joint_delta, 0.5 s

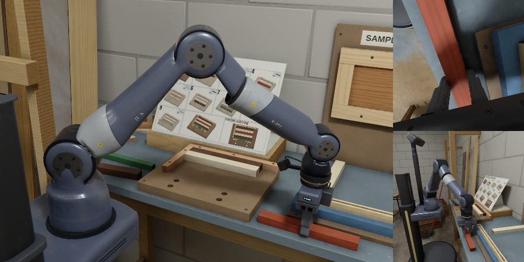R joints 63 54 67 0 60 27, 311 -487 20, 0 1 -100, 100 0 0, 29. Torso joints 507. Base. Camera -556 -619 601, 83 42 -38, 46 -89 2

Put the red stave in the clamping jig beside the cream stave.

R458404554501542541471 B500500500
